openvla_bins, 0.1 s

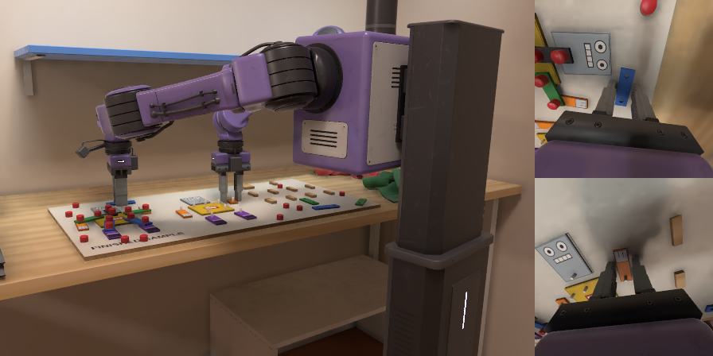R -98 51 1276, -1 98 19, 92 -7 39, 30. L -381 56 1233, -1 98 20, -41 -18 89, 30. Base. Camera 321, 1 -98 -19

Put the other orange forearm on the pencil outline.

130 121 127 128 128 128 81 128 129 128 128 127 128 81 128 128 128
